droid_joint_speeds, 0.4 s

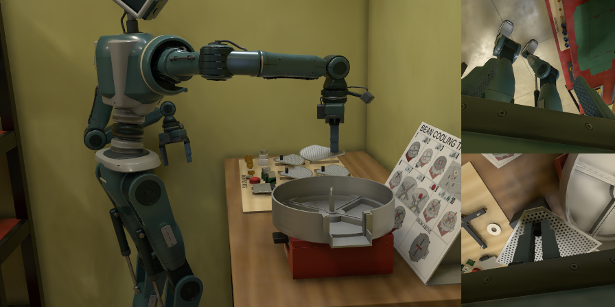R joints 60 99 -68 77 -84 84 22, 299 -663 224, -1 0 -100, -68 -73 1, 11. L joints -22 14 -12 135 22 -105 50, 227 156 37, 0 -24 -97, 44 -87 22, 110. Torso joints 485. Base. Camera -627 -1659 549, 50 83 -24, 85 -53 -5

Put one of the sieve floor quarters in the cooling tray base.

[0.09, 0.22, -0.28, -0.30, 0.16, -0.10, 1.18, 1.00, 0.00, 0.00, 0.00, -0.01, 0.00, 0.01, 0.00, 0.00, 0.002, 0.000, 0.000, 0.000]
